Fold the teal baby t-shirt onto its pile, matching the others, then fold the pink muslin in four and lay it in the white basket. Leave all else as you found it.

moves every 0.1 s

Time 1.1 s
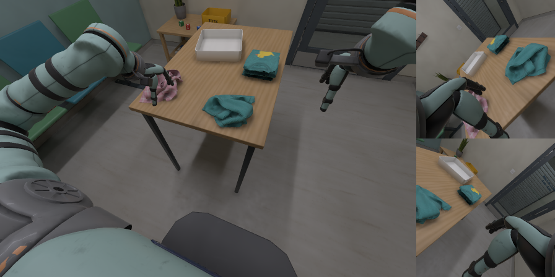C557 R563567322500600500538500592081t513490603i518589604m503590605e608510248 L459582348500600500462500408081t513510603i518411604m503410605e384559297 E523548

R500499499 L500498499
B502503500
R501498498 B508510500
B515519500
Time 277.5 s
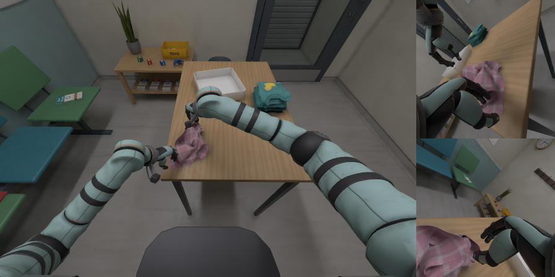C553 R484617360498600507447493585026t513521604i518559605m504560605e564582302 L463635322500600500446500416030t513482604i518440605m503439605e403615251 E500548

R498501497495517500500 L501501499
R498501496496516501500t500499500 L501501499
R498501496496516501500 L500501499
R498501496495517500500 L501501499
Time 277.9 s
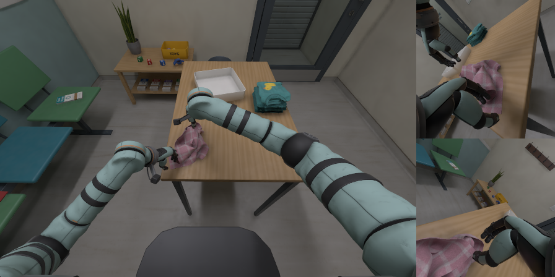C553 R483618359498600500470499596028t512520604i518559605m504560605e558583302 L463637322500600500445500416030t513482604i518440605m503439605e403615251 E500548

R498501496495517500500 L501501499
R498502496496517500500 L500501499
R498502497496516500500 L500501500
R499503497498510500500 L501502500
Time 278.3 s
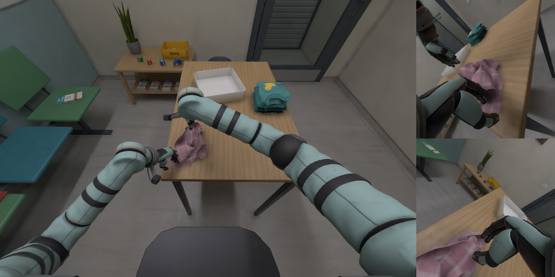C553 R482620357496600493498507600028t512519604i518559605m504560605e551584301 L463638322500600500446500416030t513482604i518440605m503439605e403615250 E500548

R500505498 L501503499
R501505499500500500500 L501503499
R501505499 L501503499
R501506498 L501503499
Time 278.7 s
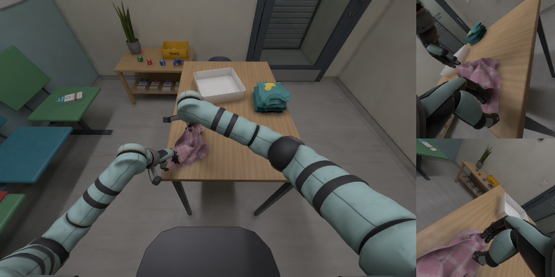C553 R482623357496600493499507600028t512519604i518559605m504560605e549585300 L463640322500600500446500416030t513482604i518440605m503439605e404616249 E500548

R501506498 L501503499
R501505499 L501504499
R500505499 L501504499
R500506498 L501503499
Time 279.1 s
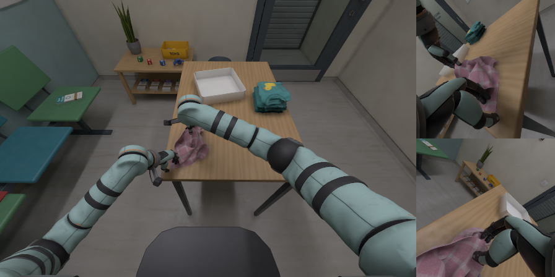C553 R482626357496600493498507600028t512519604i518559605m504560605e549586300 L463642322500600500445500416030t513482604i518440605m503439605e404616249 E500548

R501505498 L501503499
R501502499
R501500499 Li500499500
hold
hold
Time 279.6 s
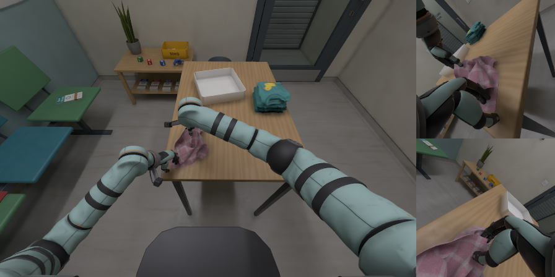C553 R482628357496600493498507600028t512519604i518559605m504560605e549587300 L463643322500600500446501416030t513482604i518440605m503439605e404616248 E500548

Lm500500501
Li499499501
Rt500504500i500495500m500495500 Lt500496500i500503500m500504500
Li500504500m500505500
Rt500504500i500495500m500495500 Lt500496500i500505500m500505500
Rt500504500i500495500m500495500 Lt500496500m500505500
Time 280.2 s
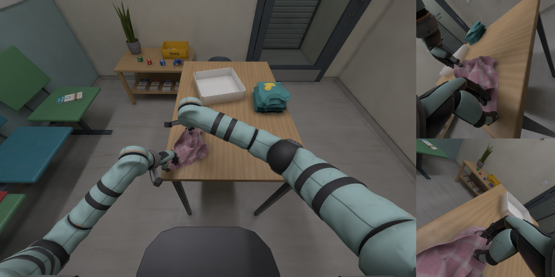C553 R482628357496600493498507600020t513523604i518555605m504555605e549587299 L463643322500600501446501416023t513479604i518443605m503444605e404616248 E500548

Ri500495500m500495500 Li500504500m500505500
Rt500503500i500495500m500495500 Lt500497500i500505500m500505500
Rt500504500i500495500m500495500 Lt500497500i500505500m500505500
Ri500495500m500495500 Lt500497500i500505500m500505500
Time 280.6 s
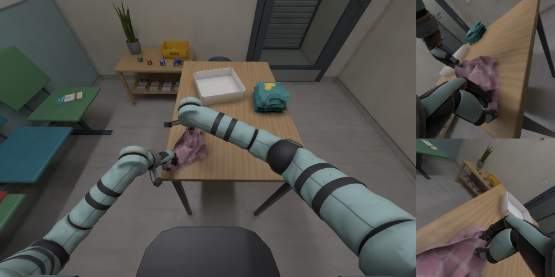C553 R482628357496600493498507600009t513527604i518549606m504548606e549587300 L463643322501600500446501416013t513475604i518448605m503450605e404616248 E500548

Rt500504500i500494500m500495500 Lt500496500i500505500m500505500
Rt500504500i500494500m500494500 Li500505500m500505500
Rt500504500i500494499m500494499 Lt500496500i500505500m500505500
Rt500504500i500494498m500494499 Lt500496500i500505500m500505500
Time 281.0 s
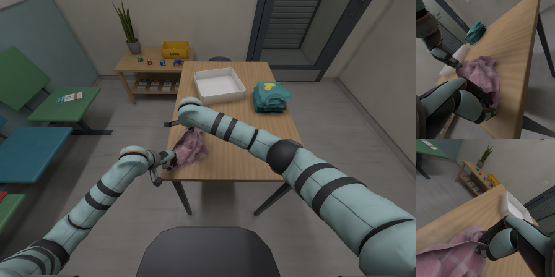C553 R482628357496600493498507600000t513530604i518543606m504543606e549587300 L463643322500600500446501416005t513471604i518453605m503455605e404616248 E500548

Rt500505500i500495498m500495499 Lt499496500i500505500m500505500
Rt500506500m500496500 Lt499496500i500505499m500505500
Rt501509497i499496498m500497498 Lt500495500i500506499m500504500
Rt503523490i498486494m501492495 Lt500495500m500503500
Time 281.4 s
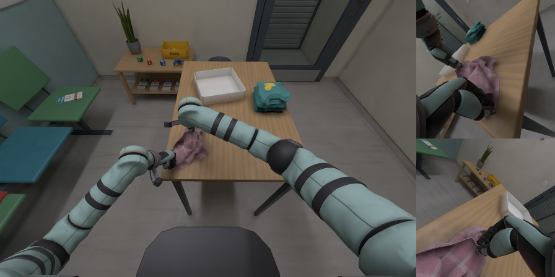C553 R482628357496600493498507600000t512531605i518542605m503541606e549587300 L463643322500600500446500416000t512468605i518459605m503461605e404616248 E500548

Rt505535481i497478488m501487492 Lt500494500i500504499
Rt506537479i497476487m501486492 Lt500493499
Ri497478487 Lt500492499
Lt502483494i498509496m501505497
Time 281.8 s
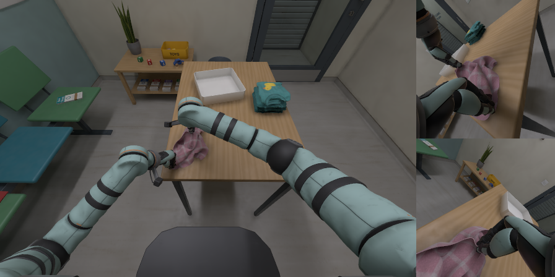C553 R482628357496600493498507600000t512533605i518538604m503539605e549587300 L463643322500600500445500416000t512466606i518459605m503462606e404616249 E500548

Rt506536479i497479487 Lt504471486i497517491m501509494
Rt506537479m502487492 Lt506461477i496524485m501512492
L500501499t507463479
hold
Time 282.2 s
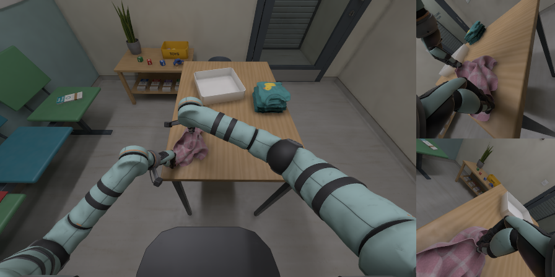C553 R482628357496600493498507600000t512533605i518538604m503539605e549587300 L463643322500600500445500416000t511459604i518463604m504462605e404616249 E500548

Li496521487m501512493
hold
hold
hold
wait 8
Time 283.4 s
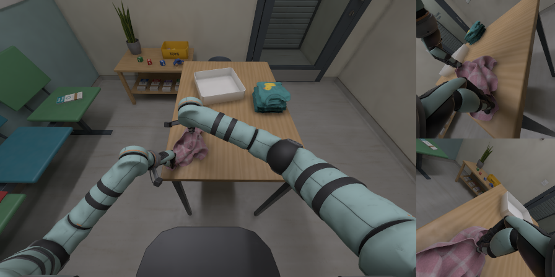C553 R482628357496600493498507600000t512533605i518538604m503539605e549587300 L463643322500600500445500416000t511458604i518462604m503463605e404616248 E500548

R501495500 L500498499
R502492500 L499495499
R503490499 L500492499
R504490499 L500491499t506468480
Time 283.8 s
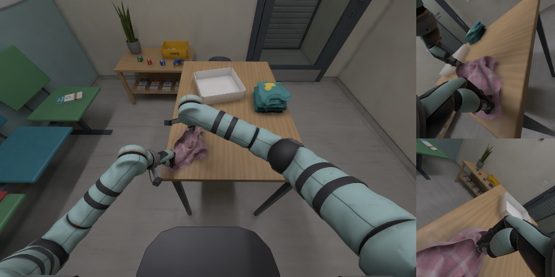C553 R482626357496600493498507600000t512533605i518538604m503539605e550586300 L463642322500600500446500416000t512458604i518462604m503463605e404616249 E500548

R504491499 L500491499
R503491499 L501491499
R503490500 L500491499t501505501i500497501m500495500
R503490500 L500491499
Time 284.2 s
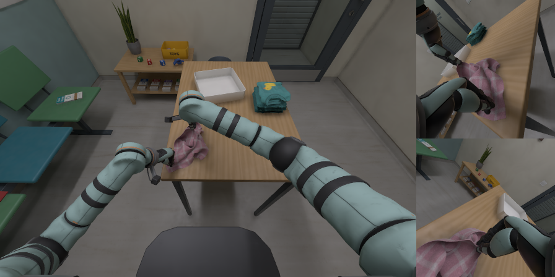C553 R483622357496600493498507600000t512533605i518538604m503539605e551585300 L462638322500600500446500416000t512457604i518462604m503463605e403615250 E500548

R503491499 L501491499t501505501m500496500
R503491499 L501492499t501500499i500502499m500499500
L500495499t501497498i500505499
R501497499 Lt500500499i500502500m499499501
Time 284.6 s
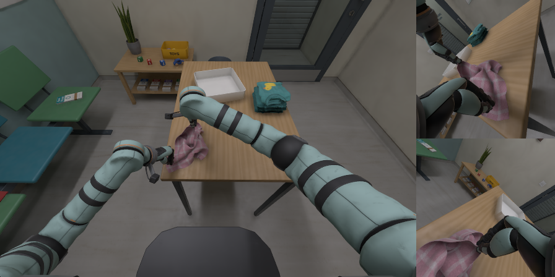C553 R484619357496600493499507600000t512533605i518538604m503539605e551585301 L462635322500600500446500416000t512459603i519459605m503460604e402614251 E500548

Lt500502500i499500500m499498501
Lt499504500i500498500
hold
Lt499501499i501501500
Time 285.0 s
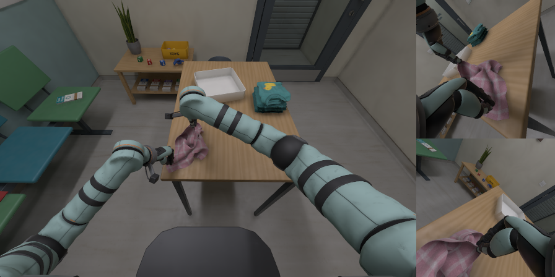C553 R484619357496600493498507600000t512533605i518538604m503539605e551585301 L462635322500600500446500416000t511460602i519458605m503461604e402614251 E500548

L502498499
Li500501500
Lt499501500
hold
hold
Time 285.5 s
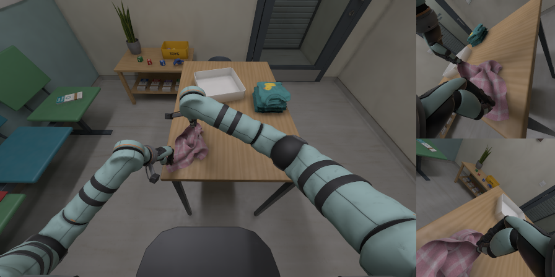C553 R484619357496600493498507600000t512533605i518538604m503539605e551585301 L462635322500600500446500416000t512460602i520459605m503461604e402614251 E500548

L501500498502497499500t499503500i500498500m499496502
L501501496504493498500t499512502i502491503m498488503
L501500496504492498500t498522502i501481503m498483503
L501500496504493499500t499523501i502479502m499483501
